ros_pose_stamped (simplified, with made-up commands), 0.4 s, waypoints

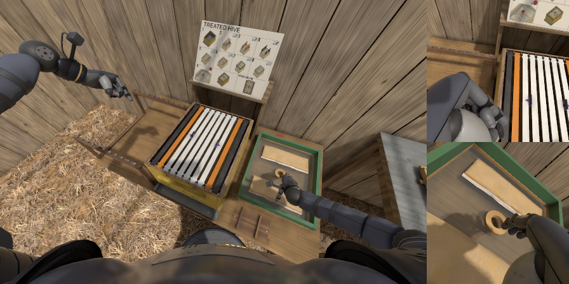R 406 -359 102, 0 0 -100, 90 -43 0, 96, tips 15 -21 118, 21 115 119, 4 115 121, -12 116 117, -28 113 96. L 579 311 560, -27 -59 -76, -95 4 30, 0, tips 21 -44 80, 18 -48 125, 6 -43 75, -10 -40 66, -22 -39 60. Base. Head 0 54. Camera 123 0 923, 58 0 -81, 0 -100 0
right_pose: {position: {x: 0.4056, y: -0.3591, z: 0.1022}, orientation: {x: -0.845, y: -0.534, z: -0.001, w: 0.002}}
right_gripper: {position: 0.0960}
right_thumb: {thumb_x: 0.0155, thumb_y: -0.0207, thumb_z: 0.1180}
right_index: {index_x: 0.0211, index_y: 0.1145, index_z: 0.1193}
right_middle: {middle_x: 0.0041, middle_y: 0.1147, middle_z: 0.1206}
right_ring: {ring_x: -0.0123, ring_y: 0.1155, ring_z: 0.1169}
right_little: {little_x: -0.0280, little_y: 0.1125, little_z: 0.0964}
left_pose: {position: {x: 0.5788, y: 0.3107, z: 0.5602}, orientation: {x: 0.683, y: -0.644, z: 0.112, w: 0.326}}
left_gripper: {position: 0.0000}
left_thumb: {thumb_x: 0.0208, thumb_y: -0.0443, thumb_z: 0.0801}
left_index: {index_x: 0.0177, index_y: -0.0481, index_z: 0.1247}
left_middle: {middle_x: 0.0061, middle_y: -0.0435, middle_z: 0.0745}
left_ring: {ring_x: -0.0099, ring_y: -0.0400, ring_z: 0.0661}
left_little: {little_x: -0.0223, little_y: -0.0386, little_z: 0.0597}
base: {forward: 0.0000, left: 0.0000, turn_left: 0.000}
head: {pan: 0.001, tilt: 0.948}

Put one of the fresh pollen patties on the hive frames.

right_pose: {position: {x: 0.4066, y: -0.3587, z: 0.0235}, orientation: {x: -0.845, y: -0.534, z: 0.000, w: 0.002}}
right_thumb: {thumb_x: 0.0154, thumb_y: -0.0209, thumb_z: 0.1179}
right_index: {index_x: 0.0211, index_y: 0.1139, index_z: 0.1192}
right_middle: {middle_x: 0.0041, middle_y: 0.1147, middle_z: 0.1207}
right_ring: {ring_x: -0.0122, ring_y: 0.1161, ring_z: 0.1163}
right_little: {little_x: -0.0281, little_y: 0.1119, little_z: 0.0961}
left_pose: {position: {x: 0.5790, y: 0.3107, z: 0.5600}, orientation: {x: 0.683, y: -0.644, z: 0.112, w: 0.326}}
left_thumb: {thumb_x: 0.0207, thumb_y: -0.0444, thumb_z: 0.0802}
left_index: {index_x: 0.0177, index_y: -0.0481, index_z: 0.1249}
left_middle: {middle_x: 0.0062, middle_y: -0.0431, middle_z: 0.0748}
left_ring: {ring_x: -0.0099, ring_y: -0.0400, ring_z: 0.0660}
left_little: {little_x: -0.0218, little_y: -0.0389, little_z: 0.0605}
base: {forward: 0.0000, left: 0.0000, turn_left: -0.001}
